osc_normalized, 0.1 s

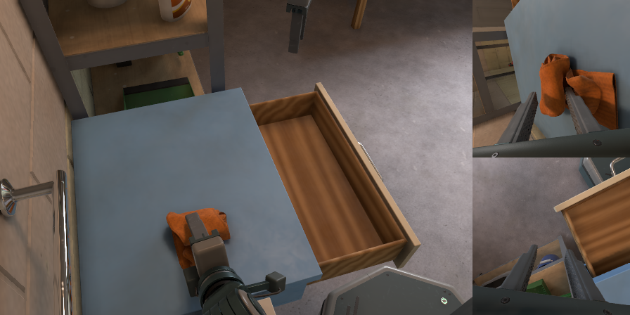R 555 -441 951, 0 0 -100, -1 100 0, 50. L 598 136 905, 54 -66 -53, -33 41 -85, 50. Base. Camera 405 458 1604, 20 -58 -79, -94 -33 0

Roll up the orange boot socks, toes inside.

[0.000, 0.000, 0.000, 0.000, 0.000, 0.000, 0.22, -0.032, 0.040, 0.038, 0.000, 0.000, 0.000, 0.21, 0.000, 0.000, 0.000]
